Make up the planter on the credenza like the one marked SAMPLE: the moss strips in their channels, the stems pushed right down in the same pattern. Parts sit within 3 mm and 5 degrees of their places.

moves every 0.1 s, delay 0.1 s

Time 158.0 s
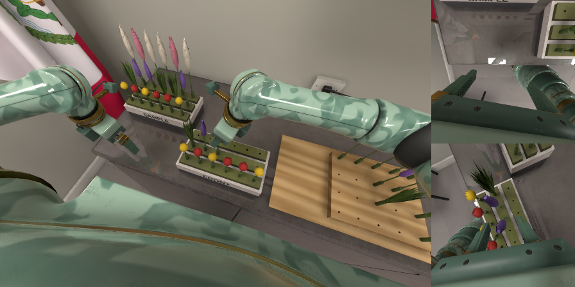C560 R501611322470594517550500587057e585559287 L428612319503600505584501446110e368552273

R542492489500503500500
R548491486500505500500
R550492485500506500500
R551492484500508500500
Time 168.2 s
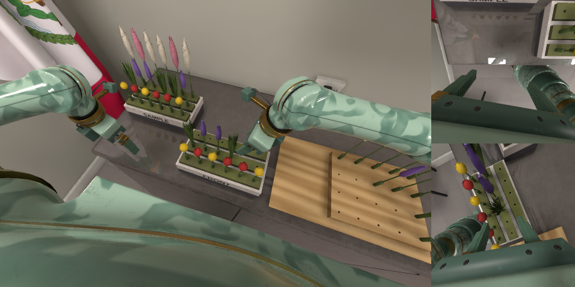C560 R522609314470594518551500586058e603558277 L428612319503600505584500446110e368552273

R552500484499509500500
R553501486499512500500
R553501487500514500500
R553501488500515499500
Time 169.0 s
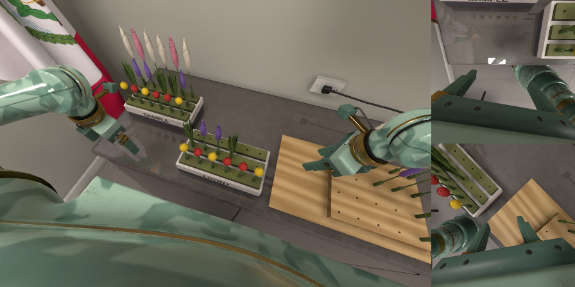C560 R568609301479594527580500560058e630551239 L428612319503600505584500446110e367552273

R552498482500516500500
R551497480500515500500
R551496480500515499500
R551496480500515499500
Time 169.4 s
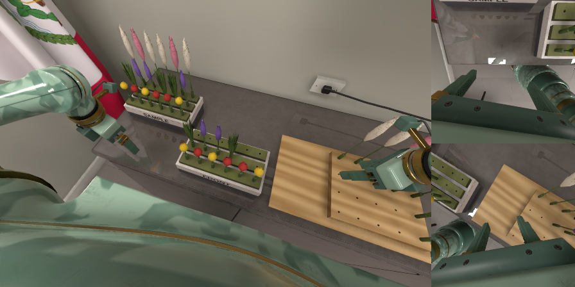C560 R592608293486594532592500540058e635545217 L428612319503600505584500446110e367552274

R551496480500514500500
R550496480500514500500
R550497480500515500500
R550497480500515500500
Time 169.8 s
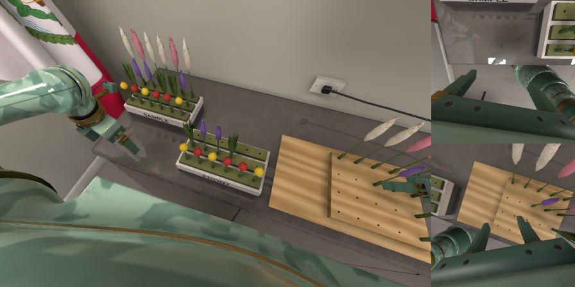C560 R614606285494594534598500518058e633537199 L428612319503600505584501446110e367552274

R551497481500514500500
R552497481500514500500
R552499482499515500500
R552502483500515500500e497500492
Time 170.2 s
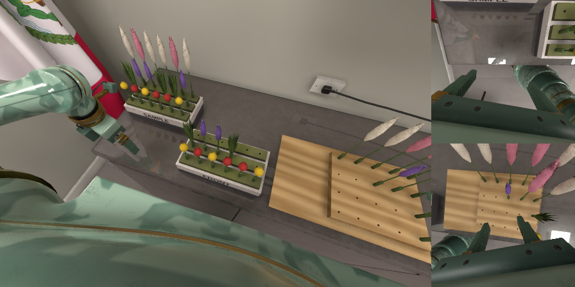C560 R640605275502594534600501493058e629531188 L428612319503600505584501446110e367552274

R551505485500515500500
R547512489500514499500
R540520494500512499500
R527528501500509500500
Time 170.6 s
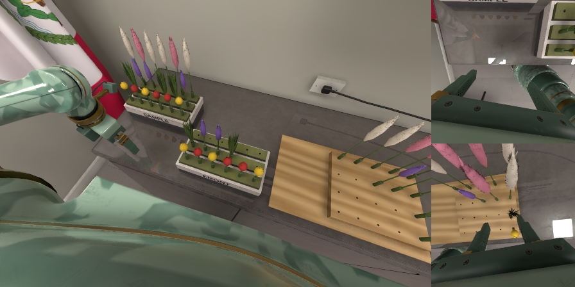C560 R659610271509594533597500474058e629532188 L428612319503600505584501446110e367552274

R515532506499506500500
R505527507
R499518506500501499500
R498509504
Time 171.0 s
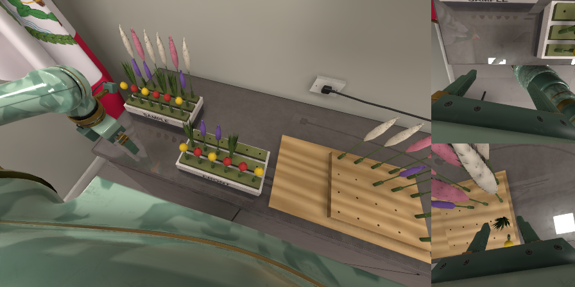C560 R665622272511594532594500467058e632536196 L428612319503600505584501446110e367552273

hold
R499500500
hold
hold
R500500500500500500471
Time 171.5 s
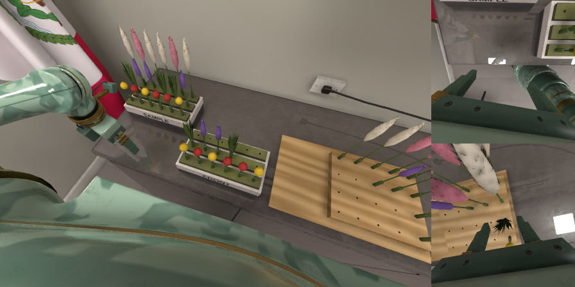C560 R664623273511594532594500467058e632537197 L428612319503600505584501446110e367552274

hold
hold
hold
hold
R500493500
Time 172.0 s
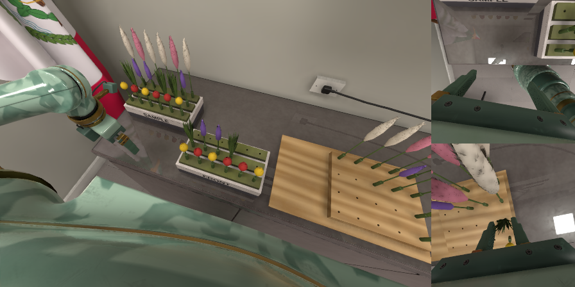C560 R665623273511594532594500467034e632537197 L428612319503600505584501446110e367552274

R500484500
R499475499
R497468500500499500500
R487467503500496500500
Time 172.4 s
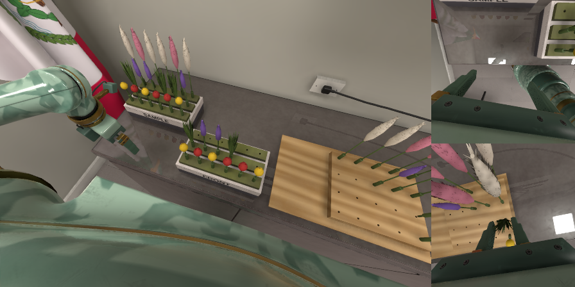C560 R664615273511594532594500467034e632535195 L428612319503600505584501446110e367552274

R472471508500492500500
R460475511500488500500
R452480514500486501500
R448486515500485501500
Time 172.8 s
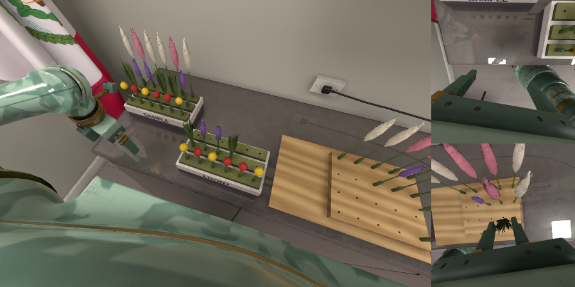C560 R651603277507594534598499480034e630532191 L428612319503600505584501446110e367552274

R446491515500483500500
R446494515500483500500
R445496515500483501500
R445498515500483501500
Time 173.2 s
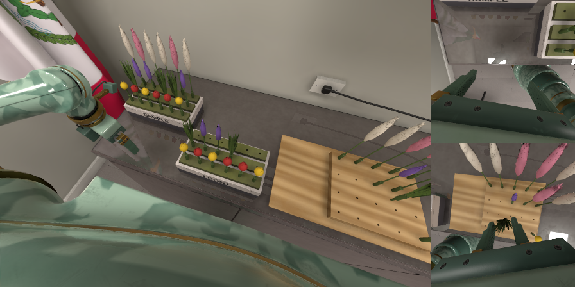C560 R627599283499594534600499505034e631533193 L428612319503600505584501446110e367552274

R445499516500483500500
R445501515500483500500
R446501515500484501500
R445502515500484501500e504514539
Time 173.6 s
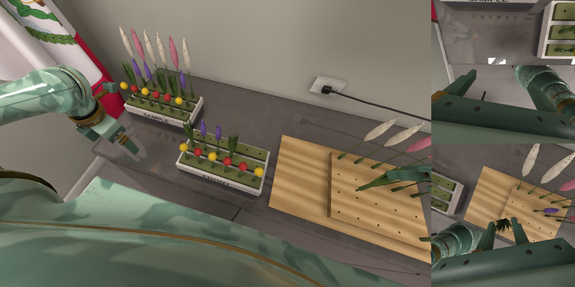C560 R603599290490594533595499530034e634538203 L428612319503600505584501446110e367552274

R446502516500485500500e502512545
R447500516500485500500
R446500515500485500500
R447501515500485500500
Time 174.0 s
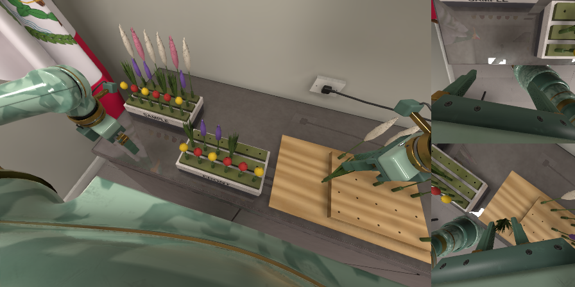C560 R579599297483594529586500551034e635544222 L428612319503600505584501446110e367552274

R447501516500485500500
R446501516500484501500
R447502515500483501500
R448502515500483500500
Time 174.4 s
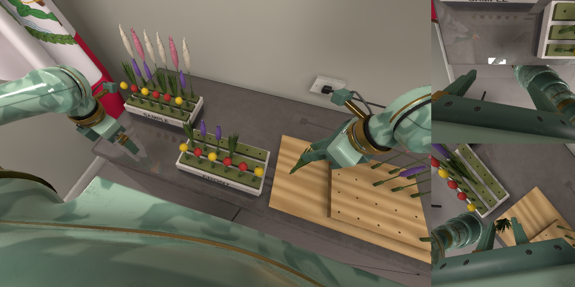C560 R556600304476594524571500570034e629550245 L428612319503600505584501446110e367552274

R447502516501484500500
R449502516501487501500
R451501516500490501500
R460501513500494500500
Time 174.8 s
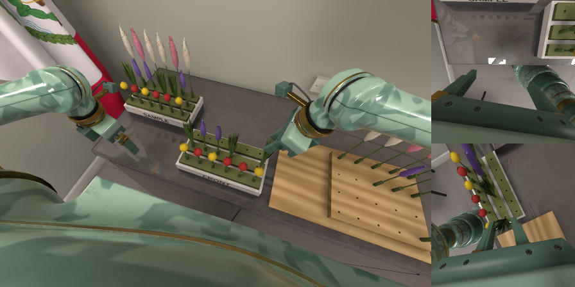C560 R532601311471594518553500585034e615554267 L428612319503600505584501446110e367552274

R472501509501497500500
R486500505
hold
hold
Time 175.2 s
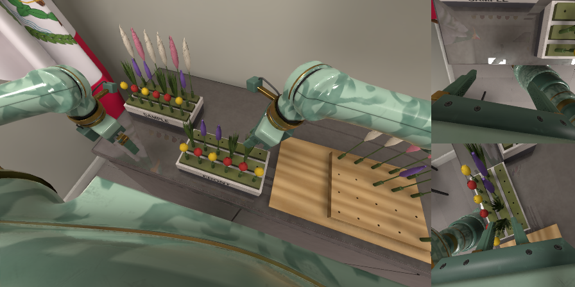C560 R522602314471594517550500587034e605554277 L428612319503600505584501446110e368552274

hold
hold
R500501500
R500503500
R500504500
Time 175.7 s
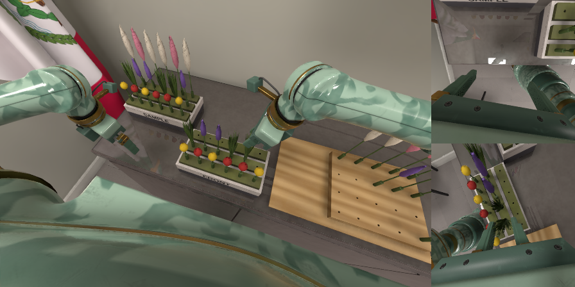C560 R522602314470594517550500587034e605555277 L428612319503600505584501446110e367552274

R500505499
R500505499
R500505500
R500505500
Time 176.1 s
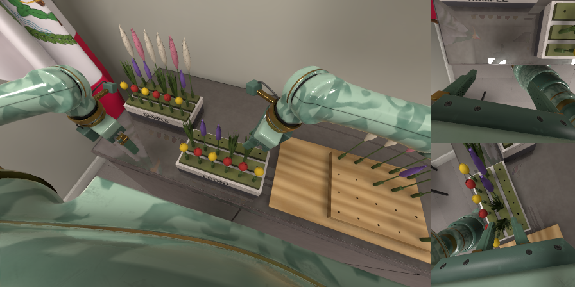C560 R522604314470594517550500587034e604556276 L428612319503600505584501446110e367552274

R500505500
R500505500
R500505499
R500505499
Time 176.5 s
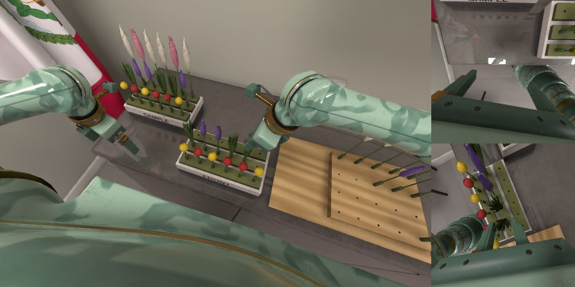C560 R522606314470594517550500587034e604558276 L428612319503600505584501446110e367552274

R501505500
R501505500
R500505500
R500503500
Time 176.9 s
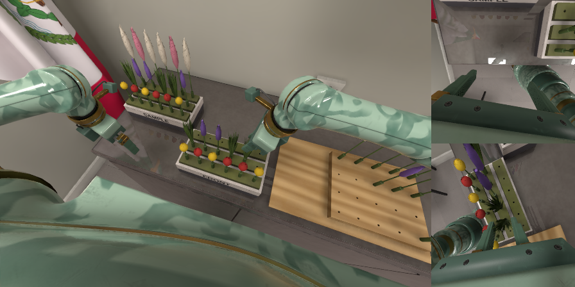C560 R522609314470594517550500587034e604559275 L428612319503600505584501446110e367552274

R500500500
hold
hold
hold
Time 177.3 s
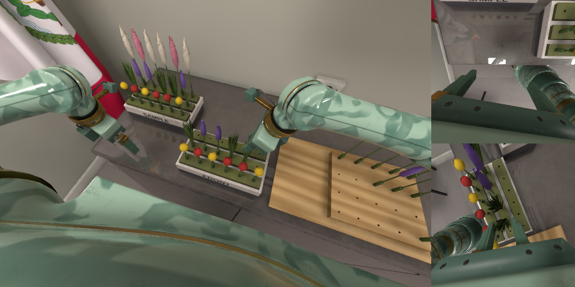C560 R522609314470594517550500587034e604559275 L428612319503600505584501446110e367552274

hold
hold
R500500499500500500524
hold
hold
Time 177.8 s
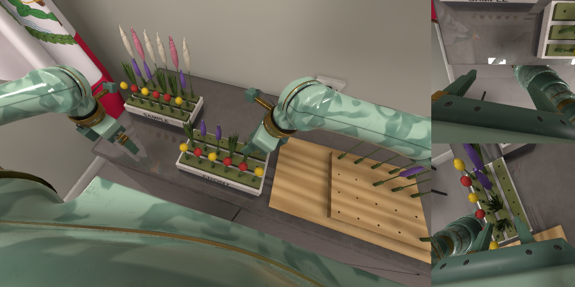C560 R522609314470594517550500587058e604559275 L428612319503600505584501446110e367552274

R500499500
R503499499500502500500
R509501495500507500500
R515502491500512500500
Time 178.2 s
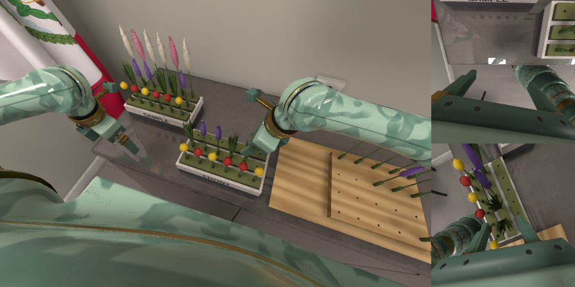C560 R523609314471594518552500585058e605559275 L428612319503600505584501446110e368552273

R519502489500515500500
R523502489500518500500
R526503489500519500500
R528503489500518500500
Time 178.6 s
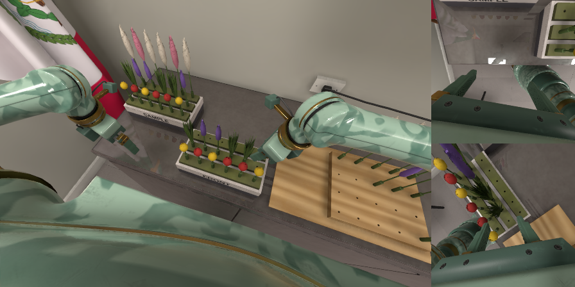C560 R532610309476594525571500570058e611559269 L428612319503600505584501446110e367552274

R532503489500518500500
R535503489500518500500
R539504488500518500500
R543505489500518500500
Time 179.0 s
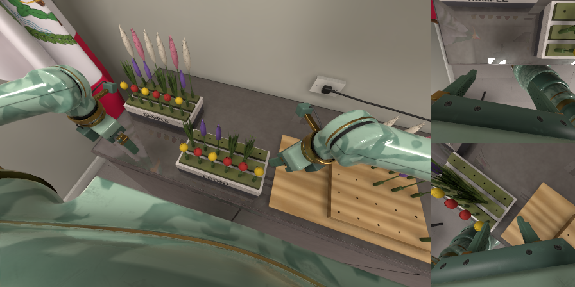C560 R549612304485594531590500545058e622558255 L428612319503600505584500446110e367552273

R547505489500518500500
R549506489500518500500
R551507490500518500500
R552508490499518500500
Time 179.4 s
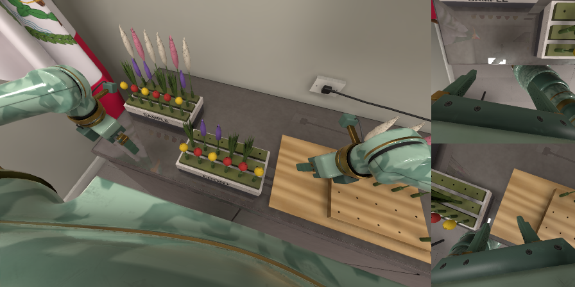C560 R568614300492594534598500521058e629555241 L428612319503600505584500446110e367552274

R552508491499519499500
R552509492500519499500
R551509492500518500500
R551509493500518500500
